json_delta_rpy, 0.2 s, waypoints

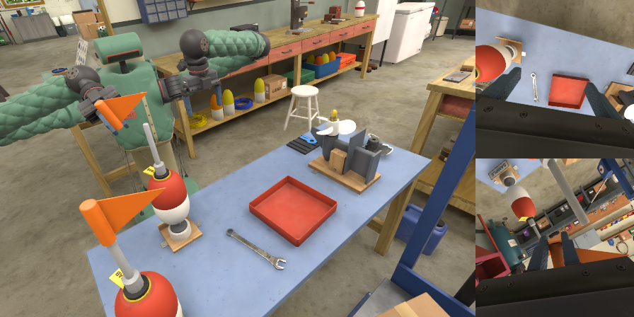R 857 -39 471, 84 30 -45, -18 94 30, 23. L 732 235 411, 0 0 -100, -25 97 0, 110. Base. Camera 1565 40 776, -77 27 -57, 39 92 -9

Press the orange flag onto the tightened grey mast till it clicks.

{"right": {"position": {"x": 0.9, "y": 22.3, "z": 13.2}, "rotation": {"roll": -7.3, "pitch": -3.4, "yaw": 4.2}, "grip": 0.15}, "left": {"position": {"x": -0.1, "y": -0.2, "z": 0.1}}}
